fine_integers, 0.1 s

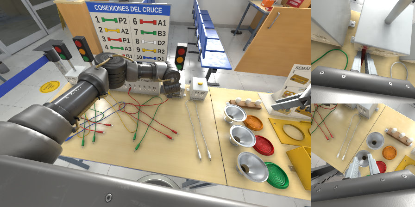R 442 -374 297, 30 30 -91, 71 -71 0, 26. L 662 7 60, 56 1 -83, 2 -100 0, 12. Base. Camera 125 12 616, 62 10 -78, 16 -99 0
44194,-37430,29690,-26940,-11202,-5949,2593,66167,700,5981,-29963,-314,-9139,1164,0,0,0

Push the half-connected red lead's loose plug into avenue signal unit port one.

44156,-37417,29706,-26942,-11204,-5955,2593,65892,630,6068,-30015,-315,-9007,2464,-13,0,7
